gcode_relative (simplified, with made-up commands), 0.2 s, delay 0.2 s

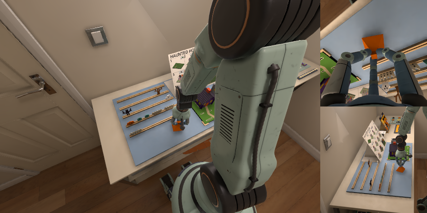R 287 -67 76, 0 0 -100, 86 51 0, 12, tips 0 -14 147, 13 7 147, -11 6 147. Base. Camera 37 178 709, 51 -26 -82, -45 -89 0

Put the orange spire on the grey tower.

G91 G1 X3.2 Y-11.6 Z22.7 A0.0 B0.0 C0.5 S0.0
